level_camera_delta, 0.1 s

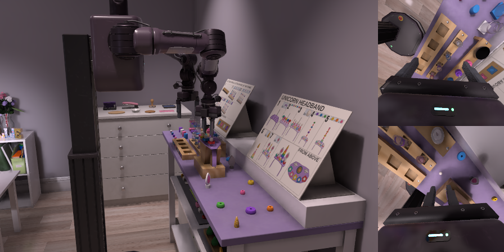R 85 370 1450, 0 100 -1, 87 0 -50, 26. L -7 331 1675, 0 100 -1, 75 0 66, 110. Base. Camera 514, 0 23 97, 100 1 0

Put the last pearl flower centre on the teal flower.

R502549506501503499500 L500500500500500500500 B500500500
